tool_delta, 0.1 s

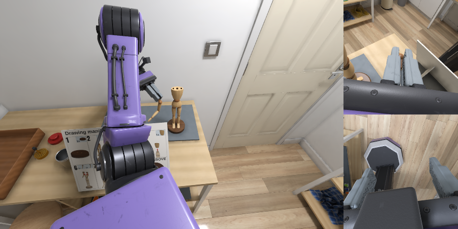R 481 350 -165, 0 100 0, 47 0 -88, 94. L -60 407 490, 64 45 -62, -67 -7 -74, 9. Base. Head 62 47. Camera 721, 0 73 69, 100 0 0

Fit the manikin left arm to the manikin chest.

R501500500 L534466521529514488491 B500500500
